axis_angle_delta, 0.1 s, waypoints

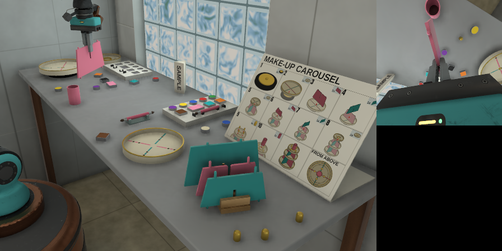R 526 -10 188, 0 -1 -100, -25 97 -1, 6. Base. Camera -443 -1094 516, 76 48 -43, 54 -84 0

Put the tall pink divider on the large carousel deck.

position: 3.2 8.2 0.1; rotation: 0.07 -0.04 1.00 6.5; gripper: 0.0
base: 0.0 0.0 0.0
